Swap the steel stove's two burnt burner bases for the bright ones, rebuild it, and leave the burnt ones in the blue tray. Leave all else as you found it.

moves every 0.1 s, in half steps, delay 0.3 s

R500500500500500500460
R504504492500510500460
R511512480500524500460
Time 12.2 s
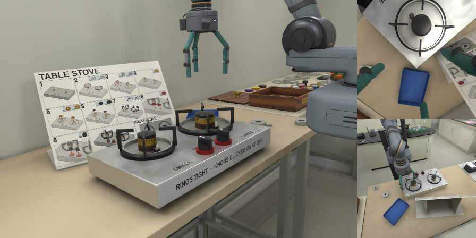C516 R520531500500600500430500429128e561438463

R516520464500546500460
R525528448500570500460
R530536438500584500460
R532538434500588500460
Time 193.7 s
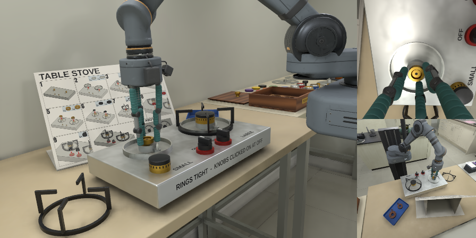C516 R476560432500600500600500509038e524452424

R500500500500492500500
hold
hold
R500500500500546500500
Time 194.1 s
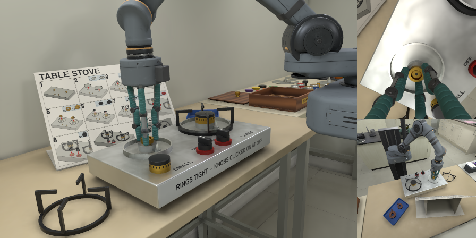C516 R477560432500600500587500550033e524451426

R500500500500592500500
R500500500500610500500
R500500500500612500500e500504486
R500500500500612500500
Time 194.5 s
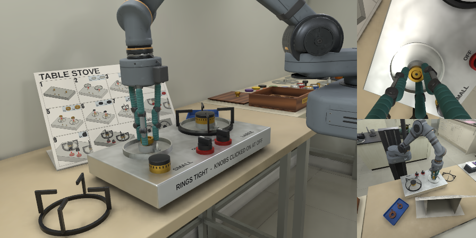C516 R477560432500600500596500529032e524451425

R500500500500612500500
R500500500500612500500
R500500500500614500500
R500500500500614500500
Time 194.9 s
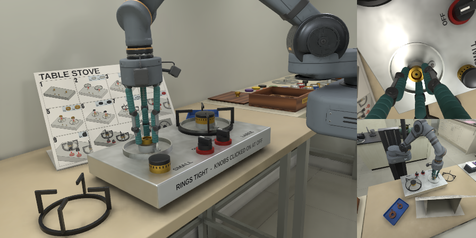C516 R477560432500600500586500449032e524452423

R500500500500612500500
R500500500500612500500
R500500500500612500500e502508486
R500500500500612500500
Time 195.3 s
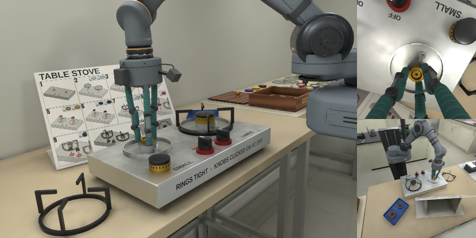C516 R477560432500600500520500402032e524453421

R500500500500612500500
R500500500500612500500
R500500500500612500500
R500500500500612500500
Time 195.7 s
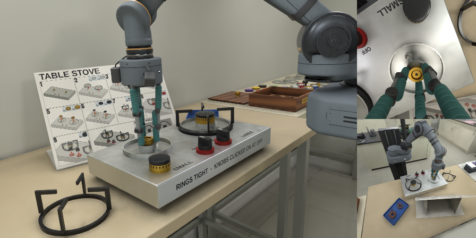C516 R477560432500600500441500419032e524454419

R500500500500614500500
R500500500500614500500
R500500500500612500500
R500500500500612500500e505512489
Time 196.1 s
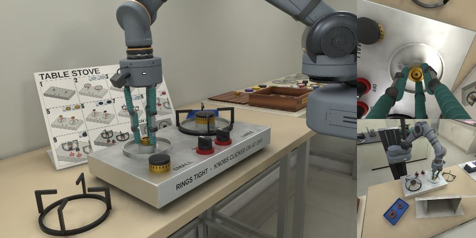C516 R477560432500600500401500489032e525456417

R500500500500612500500
R500500500500612500500
R500500500500606500510
R500500500500570500505
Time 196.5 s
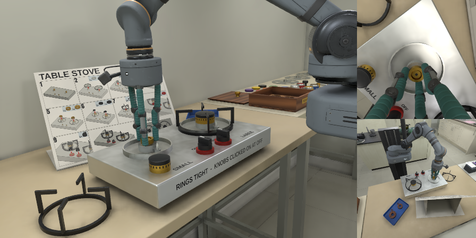C516 R477560432500600500425500566032e526457416

R500500500500532500500
hold
hold
hold
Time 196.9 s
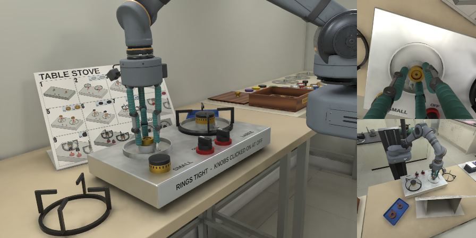C516 R477560432500600500478500598037e526459415

hold
R500500500500454500500
R500500500500408500500
R500500500500390500500
R500500500500388500500
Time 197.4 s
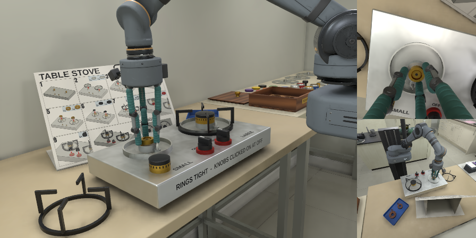C516 R477560432500600500477500597037e526459415

R500498500500388500500
R500500500500388500500
R500500500498388501500e499498506
R500500500498388501500
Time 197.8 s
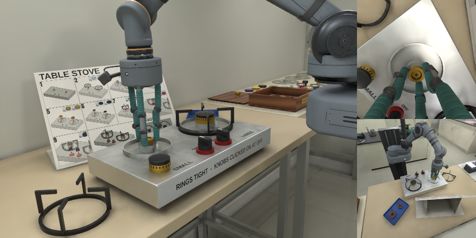C516 R477560432500600501413500550037e526457416

R500500500500388500500
R500500500500388500500
R498500501500388500500
R500500500500388500500
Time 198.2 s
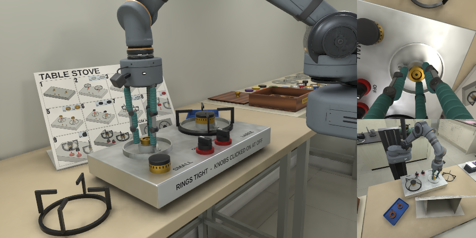C516 R477560432500600500405500470037e525456417

R500500500500388500500
R500500500500386500500
R500500500500388500500
R503500500500388500500
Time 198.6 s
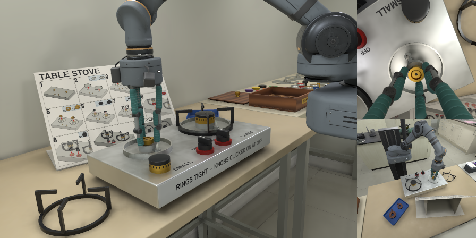C516 R477560432500600500458500409037e525454419

R500500500500388500500
R500500500500388500500
R500500500500388500500e499500506
R500500500500388500500
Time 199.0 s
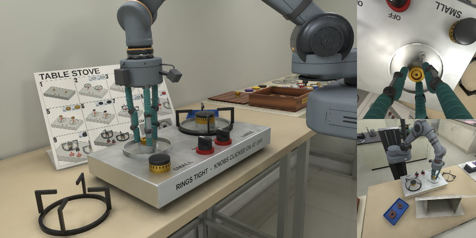C516 R477560432500600500540500408037e524453421

R500500497500388500500
R500500500500388500500
R501500502500388500500
R501500502500394500463
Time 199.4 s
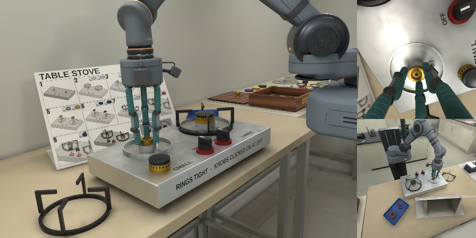C516 R477560432500600500595500468037e524452423

R500500500500430500500
R500500500500468500500
hold
hold
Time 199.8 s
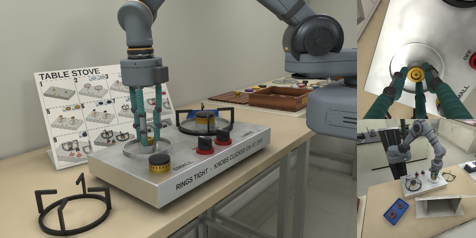C516 R477560432500600500590500544037e524451425

hold
R500500500
hold
hold
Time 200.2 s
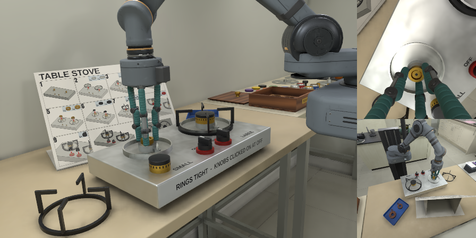C516 R477560432500600500587500550034e524451426

R500500500500524500500
R500500500500550500500
R500500500500578500500
R500500500499598498500
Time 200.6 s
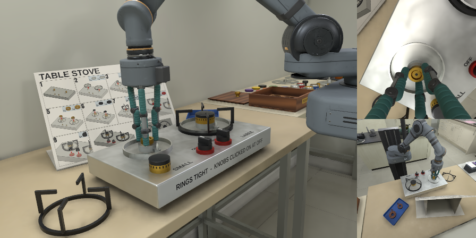C516 R477560432500600500588500548033e524452426

R500500500499606498500e499504484
R500500500499608498500
R500500500500610500500
R500500500500610500500
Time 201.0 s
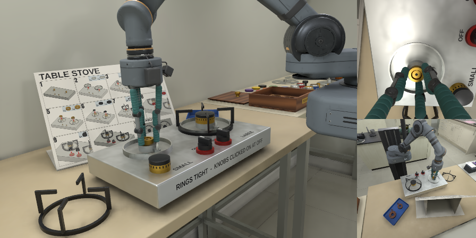C516 R477560432500600500599500489033e524452425

R500500500499610498500
R500500500499610498500
R500500500500608500500
R500500500500608500500
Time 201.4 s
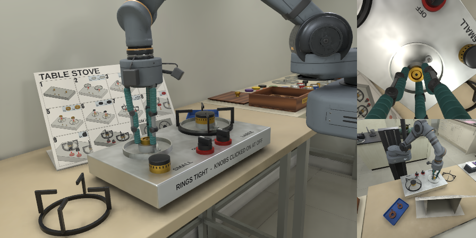C516 R477560432500600500561500420033e524452422

R500500500500610500500
R500500500500610500500
R500500500500610500500
R500500500500608500500
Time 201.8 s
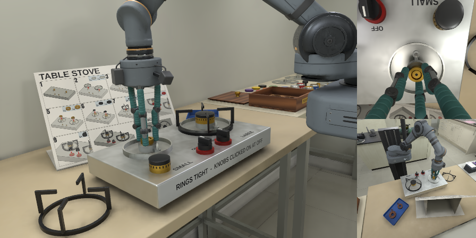C516 R477560432500600500484500401032e524453420

R500500500500608500500e502512489
R500500500500610500500
R500500500500610500500
R500500500500610500500
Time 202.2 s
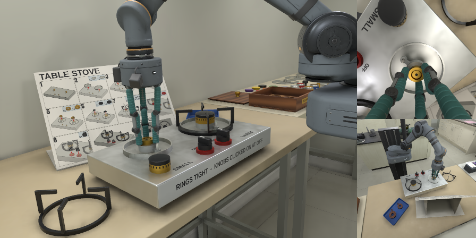C516 R477560432500600500418500443032e525455419

R500500500500610500500
R500500500500610500500
R500500500500608500500
R500500500498608501500
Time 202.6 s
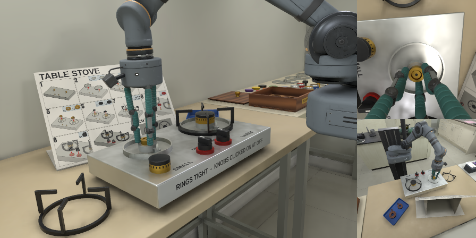C516 R477560432500600500402500521032e525457417

R500500500498610501500
R500500500500606500500
R500500500500584500500e503512493
R500500500500558500500
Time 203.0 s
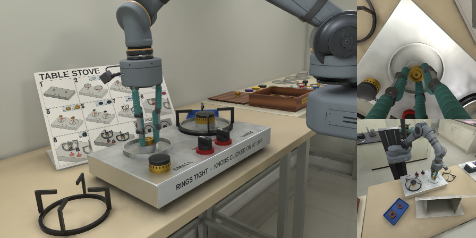C516 R477560432500600500447500585032e526458415

R500500500498534501500
hold
hold
R500500500500500500510
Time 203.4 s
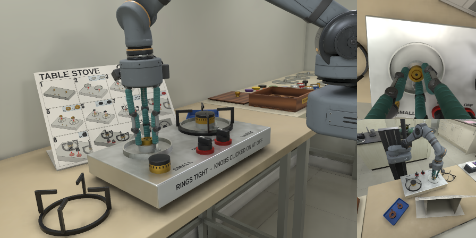C516 R477560432500600500496500600033e526460414

R500500500500498500505
hold
hold
hold
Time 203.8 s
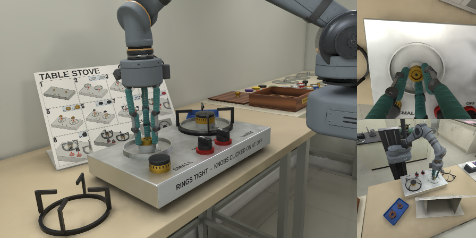C516 R477560432500600500497500600034e526460414

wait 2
R500500500500470500500
R500500500500436500500
R500500500500408500500
R500500500500394500500
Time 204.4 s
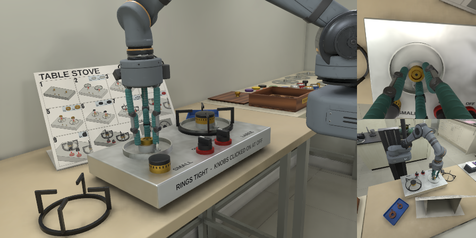C516 R477560432500600500495500600037e526460414

R500500500500390500500
R500500500500388500500
R500500500500388500500
R500500500500394500463
